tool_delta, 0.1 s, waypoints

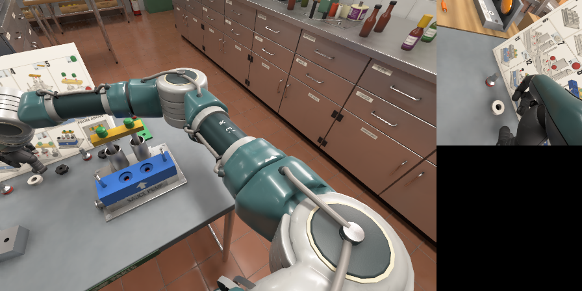R -490 432 295, 0 100 -3, -97 1 25, 29, tips 16 16 107, 16 77 108, 6 43 75, -10 40 66, -21 39 60. Base. Head -47 49. Camera 1348, 0 75 66, 100 0 0

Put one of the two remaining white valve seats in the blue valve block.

R499511514500500500499t500500500i500500500m500500500l501500500 B500501500
